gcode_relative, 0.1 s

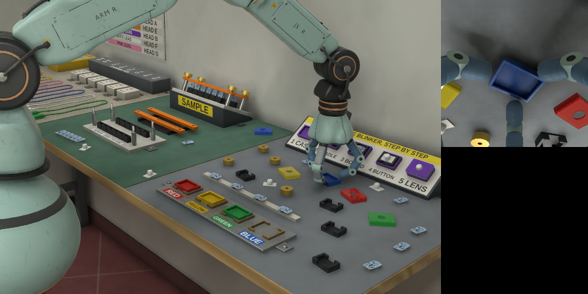R 556 -232 808, 0 0 -100, -19 -98 0, 47, tips 0 -31 133, 27 16 132, -27 16 133. Base. Camera -369 -965 1327, 60 71 -36, 76 -65 0

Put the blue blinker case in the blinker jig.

G91 G1 X0.0 Y-0.4 Z-0.5 A0.0 B0.0 C0.0 S38.6
